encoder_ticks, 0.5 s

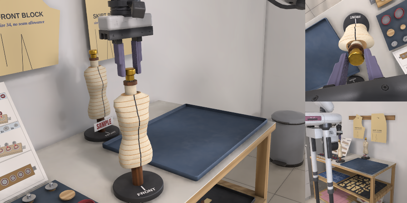R joints -95 113 86 84 68 95 -166, 597 421 1071, 1 0 -100, 8 100 0, 30. Torso joints 624. Base. Camera 25 831 1213, 74 -61 -30, -65 -76 -5
971,3330,3031,3001,2816,3133,154,30,624,0,0,2048

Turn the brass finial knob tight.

973,3319,3019,2999,2827,3144,281,22,624,0,0,2048
